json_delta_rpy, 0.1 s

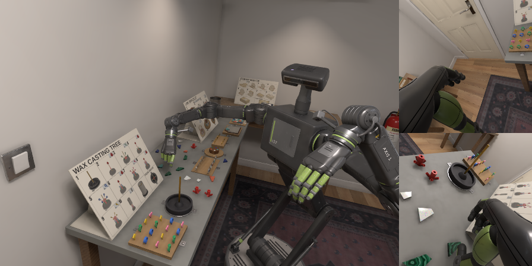R 540 -297 73, 1 1 -100, 47 88 1, 30, tips 16 16 107, 16 78 108, 6 43 74, -10 40 66, -21 39 60. L 427 390 360, 1 0 -100, -100 -1 -1, 96, tips 15 12 123, 21 -106 124, 4 -106 125, -13 -107 122, -28 -104 102. Base. Camera 961 714 736, -45 -80 -40, -88 47 7

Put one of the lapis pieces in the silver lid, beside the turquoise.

{"right": {"position": {"x": -4.6, "y": -7.9, "z": -0.2}, "rotation": {"roll": 0.0, "pitch": 0.0, "yaw": 0.3}}, "left": {"position": {"x": 0.3, "y": 0.3, "z": -0.2}}}
